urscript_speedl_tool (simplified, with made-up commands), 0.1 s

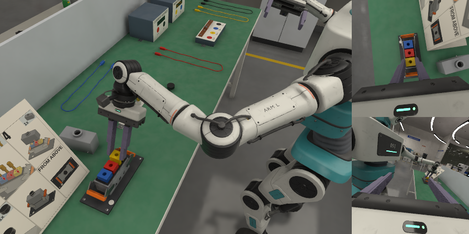R 440 445 986, -39 7 -92, -91 -14 38, 128. L -152 655 479, -16 92 -36, -92 -1 39, 33. Base. Camera 753, 3 71 70, 100 -4 0

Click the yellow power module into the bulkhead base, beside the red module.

right: speedl(in_tool([0.000, 0.000, 0.000, 0.00, 0.00, 0.00]), a=5)
right: rq_move(0)
left: speedl(in_tool([-0.022, 0.002, 0.055, 0.00, 0.00, 0.00]), a=5)
left: rq_move(212)
set_base([0.000, 0.000, 0.00])
